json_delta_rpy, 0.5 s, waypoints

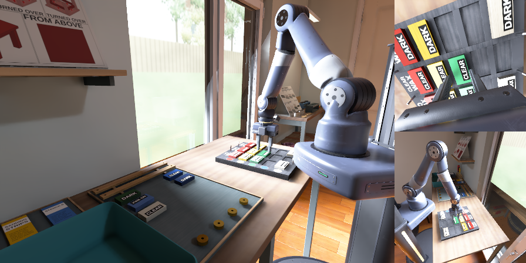R 161 -332 60, 0 -1 -100, -71 71 -1, 45. Base. Camera 603 597 395, -12 -96 -24, -99 13 -1

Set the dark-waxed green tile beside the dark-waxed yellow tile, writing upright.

{"arm": {"position": {"x": 178.2, "y": 81.1, "z": 18.5}, "rotation": {"roll": 0.3, "pitch": -0.1, "yaw": -0.5}, "grip": 0.44}, "base": {"forward": 0.1, "left": 0.0, "turn_left": 0.0}}
